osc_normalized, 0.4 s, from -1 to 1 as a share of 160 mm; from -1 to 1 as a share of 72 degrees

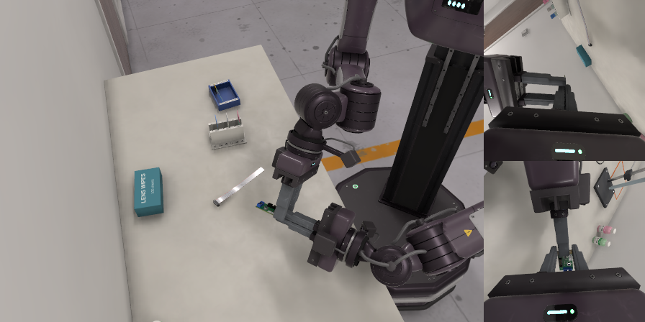R 534 -193 140, 58 -2 -82, 82 -3 58, 29. L 540 -191 130, -3 -100 -1, 58 -1 -82, 0. Camera 945 2 850, -52 -36 -77, -49 87 -7

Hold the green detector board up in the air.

[0.000, 0.002, 0.003, 0.000, 0.000, 0.000, 0.17, 0.000, 0.000, 0.000, 0.000, 0.000, 0.000, 1.00]
